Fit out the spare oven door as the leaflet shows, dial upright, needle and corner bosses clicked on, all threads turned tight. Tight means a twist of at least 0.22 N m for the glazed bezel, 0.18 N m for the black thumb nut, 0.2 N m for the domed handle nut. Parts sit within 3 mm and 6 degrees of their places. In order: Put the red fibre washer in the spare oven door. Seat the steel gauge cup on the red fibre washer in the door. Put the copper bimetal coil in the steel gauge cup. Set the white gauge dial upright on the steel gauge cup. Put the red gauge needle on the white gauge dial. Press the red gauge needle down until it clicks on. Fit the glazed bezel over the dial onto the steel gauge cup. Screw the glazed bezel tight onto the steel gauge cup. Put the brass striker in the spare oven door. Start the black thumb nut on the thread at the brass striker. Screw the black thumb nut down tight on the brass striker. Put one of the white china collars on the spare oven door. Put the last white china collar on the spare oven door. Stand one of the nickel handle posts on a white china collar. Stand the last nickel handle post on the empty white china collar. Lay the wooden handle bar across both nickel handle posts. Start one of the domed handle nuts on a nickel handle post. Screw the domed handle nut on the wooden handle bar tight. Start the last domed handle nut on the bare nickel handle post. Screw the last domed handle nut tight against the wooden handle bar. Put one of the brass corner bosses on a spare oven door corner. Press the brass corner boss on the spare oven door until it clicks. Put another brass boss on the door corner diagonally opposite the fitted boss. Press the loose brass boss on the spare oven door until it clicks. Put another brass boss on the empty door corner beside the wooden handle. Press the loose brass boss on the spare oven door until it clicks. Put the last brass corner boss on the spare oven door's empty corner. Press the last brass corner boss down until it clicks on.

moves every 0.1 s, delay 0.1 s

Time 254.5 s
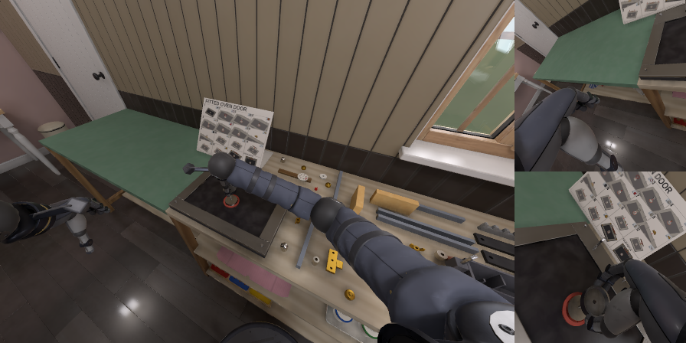C542 R474624363500600500500500600045t515515624i524575625m506575625r490543556l478542551e549599313 L396605310500600500531500405096t515512623i521394624m504394625r487393622l472396602e362556216 E490542

hold
hold
R500501500
R500504500
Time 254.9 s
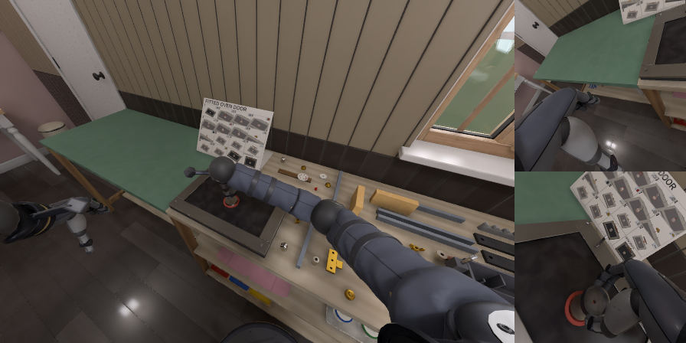C542 R474626363500600500500500600045t515515624i524575625m506575625r490543556l478542551e549599313 L396605310500600500531500405096t515512623i521394624m504394625r487393622l472396602e362556216 E490542

R501505500
R501505500
R500505500
R500506500
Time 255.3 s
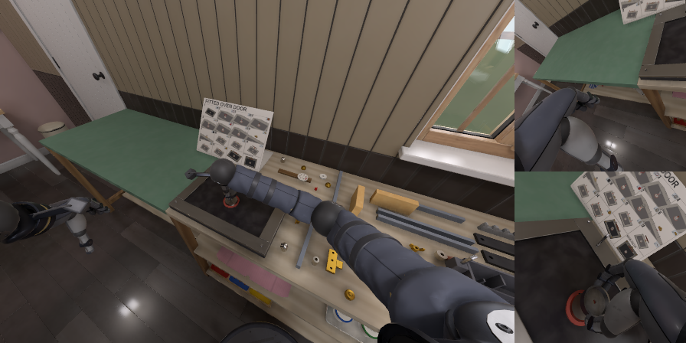C542 R474629363500600500500500600045t515515624i524575625m506575625r490543556l478542551e549600312 L396605310500600500531500405096t515512623i521394624m504394625r487393622l472396602e362556216 E490542

R500505500
R500505500
R500505500
R500506500
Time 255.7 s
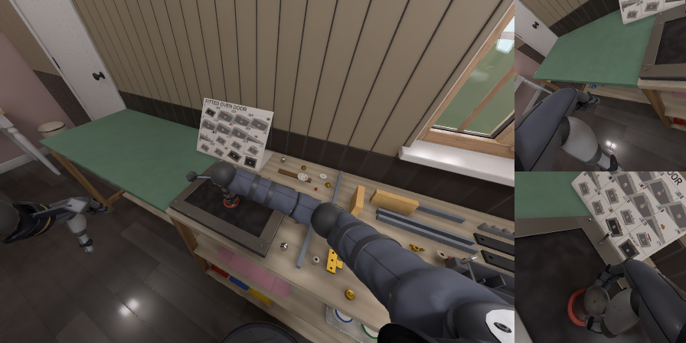C542 R474631363500600500500500600045t515515624i524575625m506575625r490543556l478542551e549601312 L396605310500600500531500405096t515512623i521394624m504394625r487393622l472396602e362556216 E490542

R500506500
R500506500
R501506500
R500500500
